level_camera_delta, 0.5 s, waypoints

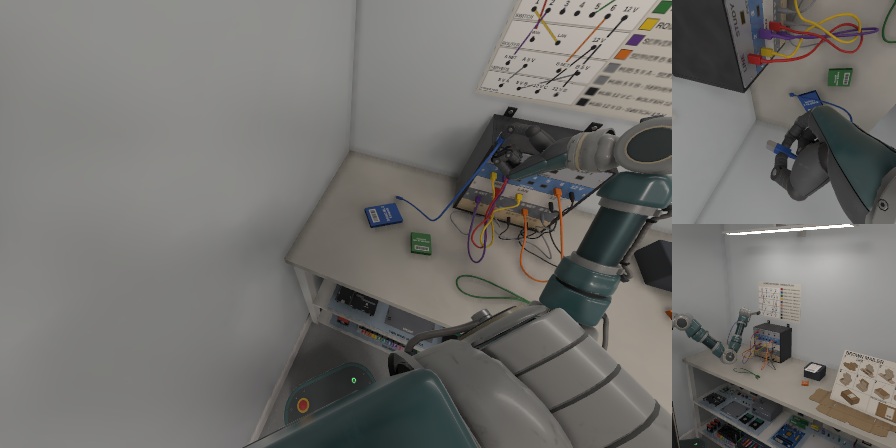R 334 305 434, -56 0 83, 0 100 0, 0, tips 20 35 107, 19 55 109, 7 45 63, -10 43 55, -22 42 51. Base. Camera 632, 0 82 58, 100 0 0

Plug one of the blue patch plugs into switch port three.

R566546444500500499501t500509495i501491495m500501499r500500500l500500500 B500500500
